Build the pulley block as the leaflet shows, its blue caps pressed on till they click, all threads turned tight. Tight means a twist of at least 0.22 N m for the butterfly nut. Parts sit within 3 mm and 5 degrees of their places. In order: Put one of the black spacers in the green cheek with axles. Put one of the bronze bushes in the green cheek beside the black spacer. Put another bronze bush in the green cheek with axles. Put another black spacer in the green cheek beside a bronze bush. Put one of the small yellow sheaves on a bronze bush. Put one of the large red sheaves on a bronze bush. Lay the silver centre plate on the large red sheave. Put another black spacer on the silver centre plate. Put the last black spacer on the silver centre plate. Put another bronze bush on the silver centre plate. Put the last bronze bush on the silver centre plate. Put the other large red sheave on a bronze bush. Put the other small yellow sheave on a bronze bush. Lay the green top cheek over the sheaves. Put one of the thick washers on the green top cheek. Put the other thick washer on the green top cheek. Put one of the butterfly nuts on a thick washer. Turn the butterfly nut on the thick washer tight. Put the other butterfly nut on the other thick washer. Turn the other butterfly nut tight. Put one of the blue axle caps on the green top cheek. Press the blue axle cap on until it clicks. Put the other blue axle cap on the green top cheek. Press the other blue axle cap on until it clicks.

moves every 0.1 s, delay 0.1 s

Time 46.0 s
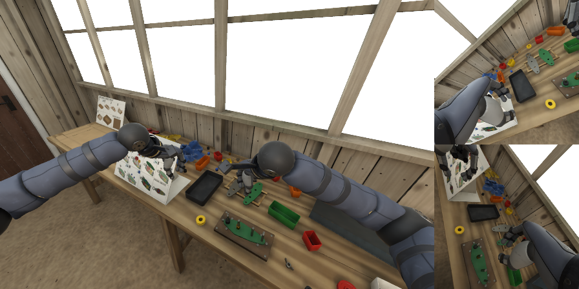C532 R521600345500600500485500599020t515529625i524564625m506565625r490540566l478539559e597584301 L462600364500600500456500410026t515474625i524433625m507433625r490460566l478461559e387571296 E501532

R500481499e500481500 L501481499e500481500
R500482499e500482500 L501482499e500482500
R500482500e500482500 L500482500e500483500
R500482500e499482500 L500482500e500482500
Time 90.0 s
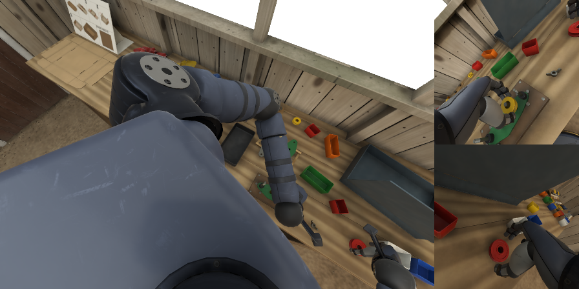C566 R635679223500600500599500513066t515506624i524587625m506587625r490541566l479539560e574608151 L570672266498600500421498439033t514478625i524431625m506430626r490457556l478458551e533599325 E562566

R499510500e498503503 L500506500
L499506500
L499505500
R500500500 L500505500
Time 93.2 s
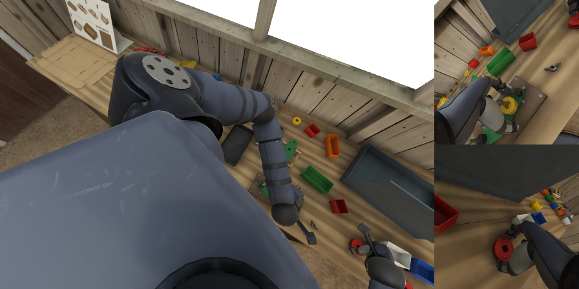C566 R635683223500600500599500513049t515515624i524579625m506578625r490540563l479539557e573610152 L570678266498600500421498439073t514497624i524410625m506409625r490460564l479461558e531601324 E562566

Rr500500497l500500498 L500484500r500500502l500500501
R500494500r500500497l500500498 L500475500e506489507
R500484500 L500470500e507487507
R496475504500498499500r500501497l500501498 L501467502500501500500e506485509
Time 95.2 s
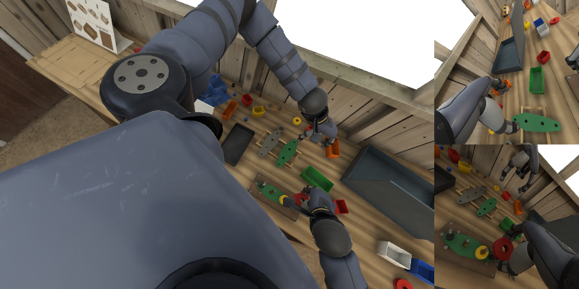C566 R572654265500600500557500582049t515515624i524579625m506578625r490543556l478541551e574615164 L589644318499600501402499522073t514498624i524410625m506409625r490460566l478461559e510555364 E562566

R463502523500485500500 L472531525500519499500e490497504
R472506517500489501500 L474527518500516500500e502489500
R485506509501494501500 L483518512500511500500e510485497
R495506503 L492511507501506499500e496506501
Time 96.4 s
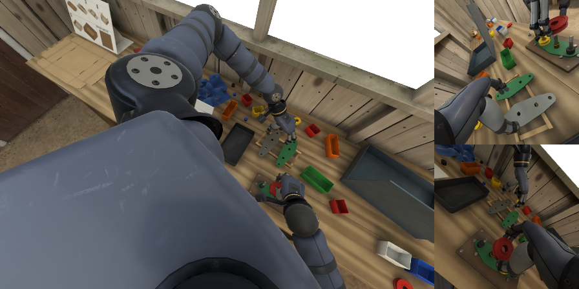C566 R557660275500600500539500592049t515515624i524579625m506578625r490543556l478541551e570620175 L567669335500600499421500562073t514498624i524410625m506409625r490460566l478461559e491570367 E562566

L496517503
hold
hold
hold
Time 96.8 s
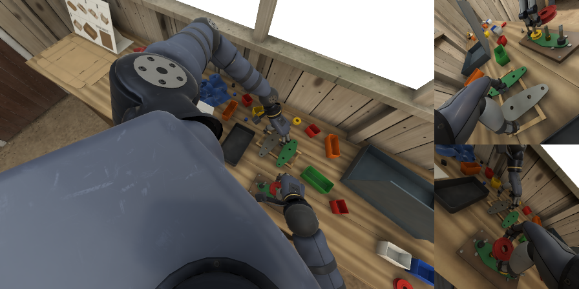C566 R557660274500600500539500592049t515515624i524579625m506578625r490543556l478541551e570620174 L566674335500600499423500564073t514498624i524410625m506409625r490460566l478461559e489576365 E562566

hold
hold
hold
hold
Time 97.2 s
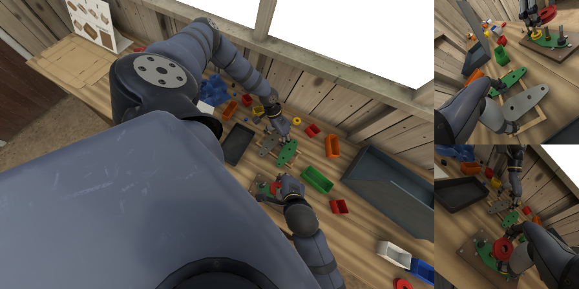C566 R557660275500600500539500592049t515515624i524579625m506578625r490543556l478541551e570620174 L566674335500600499423500564073t514498624i524410625m506409625r490460566l478461559e490576365 E562566

hold
L501499499
hold
L500500500
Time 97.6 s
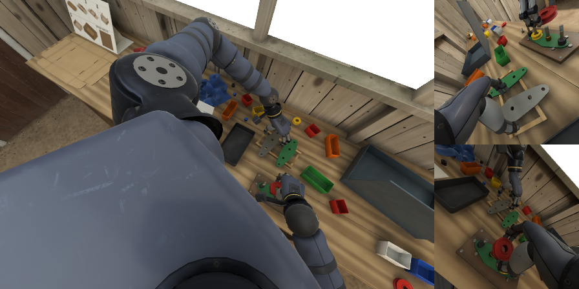C566 R557660275500600500539500592049t515515624i524579625m506578625r490543556l478541551e570620174 L566674335500600499423500564073t514498624i524410625m506409625r490460566l478461559e490576365 E562566

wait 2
R501506500
R502513499499500500500
R501517499
R500517500
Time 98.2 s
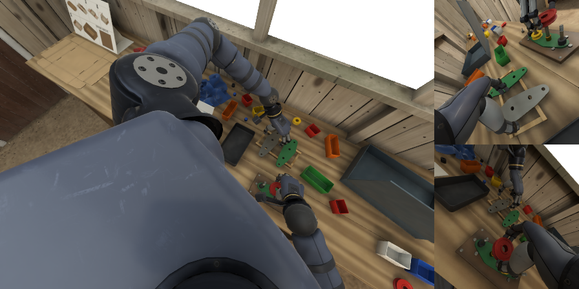C566 R557663274500600500539500592049t515515624i524579625m506578625r490543556l478541551e570621174 L566674335500600499423500564073t514498624i524410625m506409625r490460566l478461559e490576365 E562566

R499516500
R500514500
R500508500
hold
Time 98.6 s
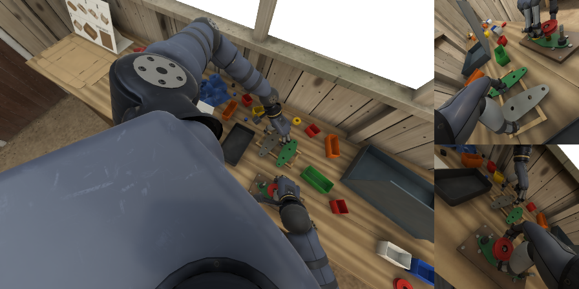C566 R557670274500600499539501592049t515515624i524579625m506578625r490543556l478541551e568622173 L566674335500600499423500564073t514498624i524410625m506409625r490460566l478461559e490576365 E562566

hold
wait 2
R500502499 L500508500
R500505499 L499516500501500499500
R500507500 L499519499
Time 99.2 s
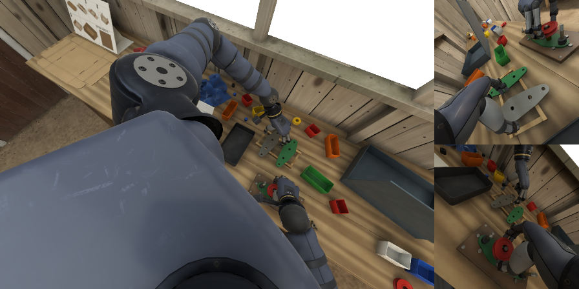C566 R558671274500600499539500592049t515515624i524579625m506578625r490543556l478541551e568622173 L566675336500600500423500564073t514498624i524410625m506409625r490460566l478461559e490577365 E562566

R500507500 L500516500
R499506500 L500510500
R500505500
R500505500 L499500500
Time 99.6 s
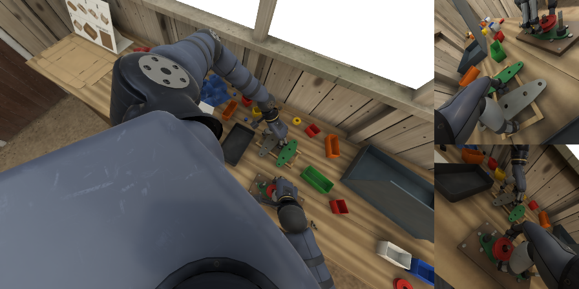C566 R557674274500600499539501592049t515515624i524579625m506578625r490543556l478541551e567622173 L566682335501600500424500564073t514498624i524410625m506409625r490460566l478461559e490582363 E562566

R500505500
R499503500
hold
hold
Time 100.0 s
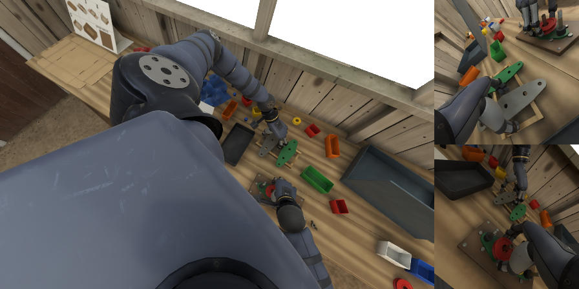C566 R557676274500600499539501592049t515515624i524579625m506578625r490543556l478541551e566622173 L566682335501600500423500564073t514498624i524410625m506409625r490460566l478461559e490582363 E562566

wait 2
R500501500e504498501
R500503500e503498501
R500504499
R500503499
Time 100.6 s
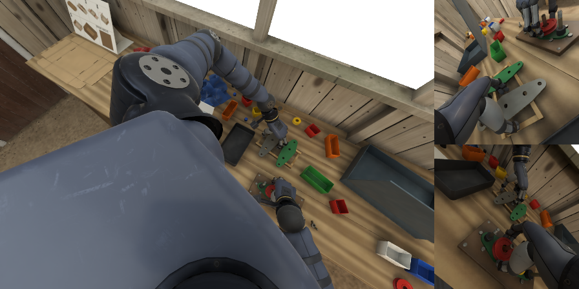C566 R558677274500600499539500592049t515515624i524579625m506578625r490543556l478541551e567622173 L566682336501600500423500564073t514498624i524410625m506409625r490460566l478461559e490582363 E562566

R500501500
hold
hold
hold
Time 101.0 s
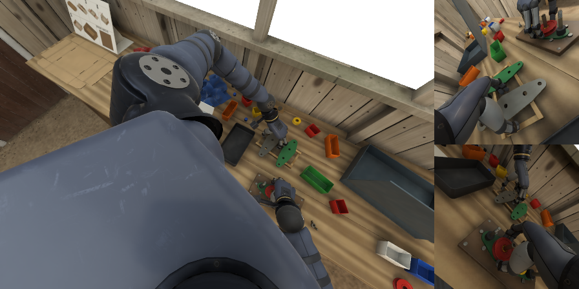C566 R558678274500600499539501592049t515515624i524579625m506578625r490543556l478541551e567622173 L566682335501600500423500564073t514498624i524410625m506409625r490460566l478461559e490582363 E562566

hold
R500500500t501508499i499496499m500496499 Lt501493501i500505500m500505500
Rt500499500i500499500m500499500
Rt500498500i500502500m500502500 Li500505500m500505500
Rt500498500i500503500m500503500 Lt500496500i500505500m500505500
Rt500497500i500504500m500504500 Li500505500m500505500
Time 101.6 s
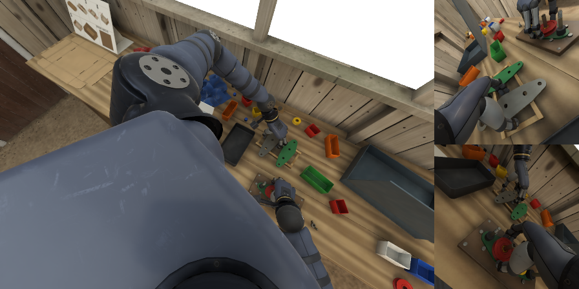C566 R558678274500600499539500592051t515513624i524579625m506579626r490543556l478541551e567622173 L566682335501600500423500564063t515491625i524414625m506414625r490460566l478461559e490582363 E562566

Rt500496500i500504500m500505500r500499502l500499502 Lt500497500i500505500m500505500
Rt500497500r500498505l500499504 Lt500497500i500505500m501500500
Rm500502500r500499504l500499503 Lt500501500i500501500m501500500
Rr500497504l501498503 Lt500495500i500502500m500502500r500500499
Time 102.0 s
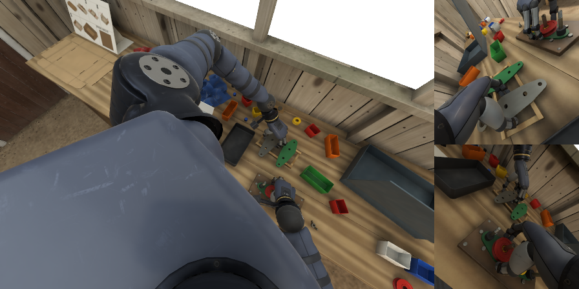C566 R558678275500600499539500592060t515509624i524584625m506584626r490542558l478541553e567622173 L566682335501600500423500564056t515489625i524419625m506417625r490460566l478461559e490582363 E562566

Rr500498504l501498503 Lt500490499i499504500m500506499r500500497l501499498
Rl501499503 Lt500487499i499506500m500507499
Lr500500497l501499497
R499495500r500500502l500500502 L500494500t500487499i500508499m500508499r500500497
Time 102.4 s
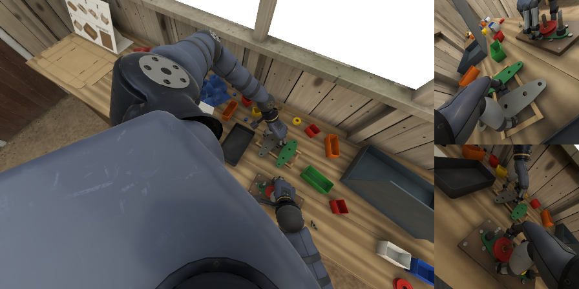C566 R558678274500600499539501592060t515509624i524584625m506585626r490540563l479538557e567622173 L566682335501600500423500564054t515488625i524419626m507418625r490460564l479460558e490582363 E562566

R499485500r500500502 L500484500l500500498
R500476500 L502473500500499500500r500500497l500500498e499478509
R500471499 L503465499t501486498l500500498e499473510
R501469499 L505461499500497500500e498472509
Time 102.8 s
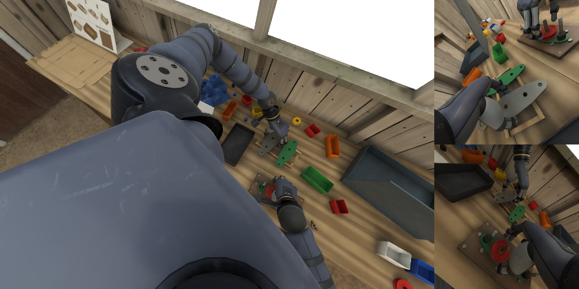C566 R557672274500600499539501592060t515509624i524584625m506585626r490540565l478538559e568622173 L566676335500600500423500564054t515488625i524421625m507418625r490460561l479460555e490577365 E562566

R502468499 L508459499500494500500r500499497l500499498e500469508
R505467499 L512456500500490500500e503466507
R510465497 L516453499500487500500e506465505
R517464496499499501500 L519451499499485500500r499499498l500499498e506466503
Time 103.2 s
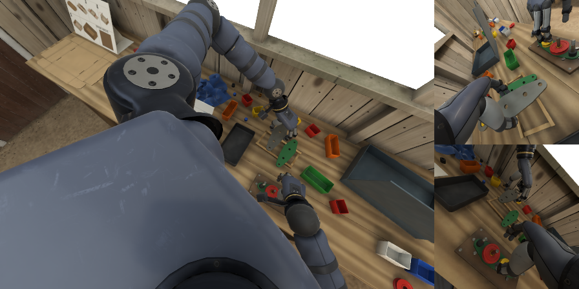C566 R558659274500600500539500592060t515509624i524584625m506585626r490540565l478538559e572620174 L570659335501600501418500557054t515488624i524421625m507418626r490459558l479459553e490564368 E562566

R524463495 L521450498499484501500
R530463493500499500500 L521450498500483501500
R533464492 L521450498500482500500
R533463492500498500500 L520450497500482500500
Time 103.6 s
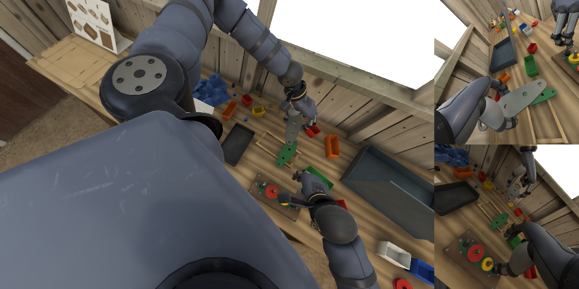C566 R568643272500600499538501593060t515509624i524584625m506585626r490540565l478538559e580614174 L578639335500600500407500537054t515488624i524421625m507418626r490458556l478458551e491551369 E562566

R532463492501496500500 L519449495500482500500e506482498
R530461491501496500500e523474492 L517449491499482500500e509480497
R527458491500499500500e521473495 L514451487499481500500e510480496
R525456491500502500500 L507455479500481500500e513480495
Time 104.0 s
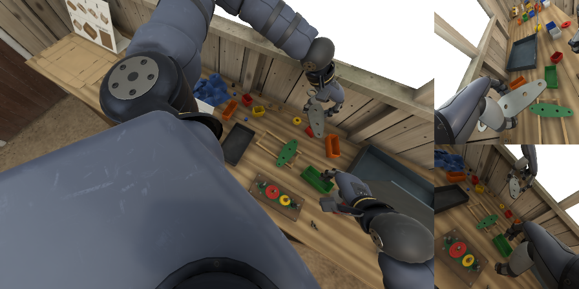C566 R582626268500600500533500594060t515509624i524584625m506585626r490540565l478538559e590603170 L586617333500600500401500511054t515488624i524421625m507418626r490458556l478458551e493543369 E562566

R523457491500504500500 L497462470500482500500
R520462492500504500500 L489478462500482500500
R516470494 L484498459500482500500
R511481496500501500500 L481516460500482500500
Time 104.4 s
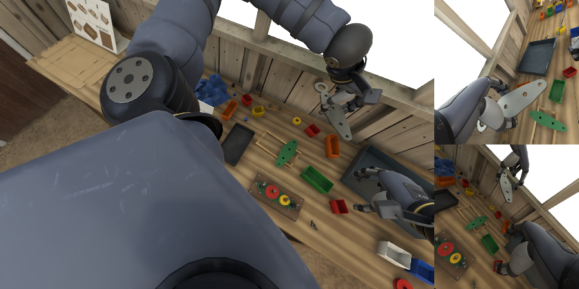C566 R592609265500600500537500593060t515509624i524584625m506585626r490540565l478538559e597594170 L586602321501600500401501484054t515488624i524421625m507418626r490458556l478458551e499537366 E562566

R505492499500501500500 L481527463499481501500
L481534466499481501500t502486498i499507499r500499500e541517484
L482538468500482500500e543524480
L482540470500482500500e542531477
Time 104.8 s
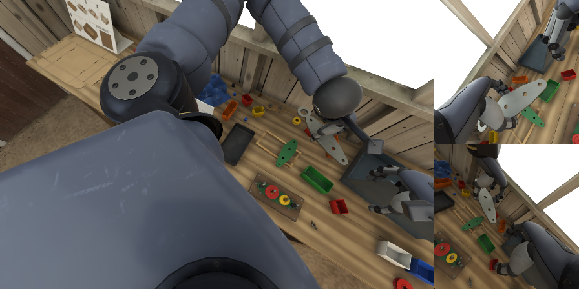C566 R595604264500600500539500592060t515509624i524584625m506585626r490540565l478538559e599591170 L578612305500600500409500457054t515488624i524421625m507418626r490458556l478458551e514542361 E562566

L482541470500483500500e538537475
L483541471500483500500e535539471
L483541472500483500500
L484540474500483500500
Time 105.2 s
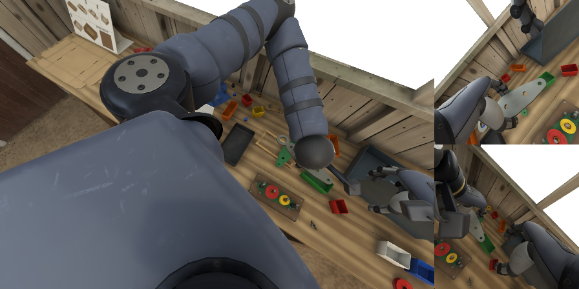C566 R595604264500600500539500592060t515509624i524584625m506585626r490540565l478538559e599591170 L570631292500600500423500436054t516488624i524421625m507419626r490457556l478458551e531557350 E562566

L485539475500484500500
L487538479500487500500e511537472
L489536483500490500500
L493531489500493500500t500486499
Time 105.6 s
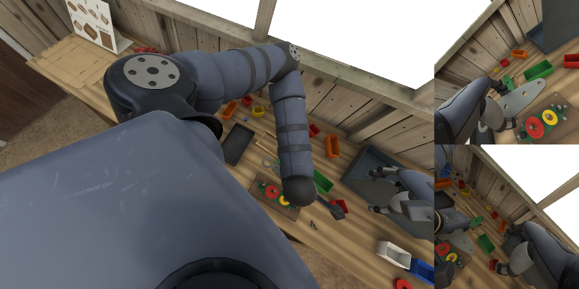C566 R595604264500600500539500592060t515509624i524584625m506585626r490540565l478538559e599591170 L564648282500600500440500420054t516488624i524421625m507419626r490457556l478458551e538576337 E562566

L496527494500496500500
L498518497
L499508499
hold
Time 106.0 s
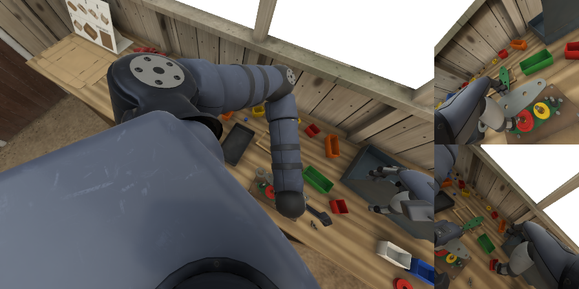C566 R595604264500600500539500592060t515509624i524584625m506585626r490540565l478538559e599591170 L562660279501600501446501416054t516488624i524421625m507419626r490457556l478458551e538585331 E562566

hold
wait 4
L499498500
hold
hold
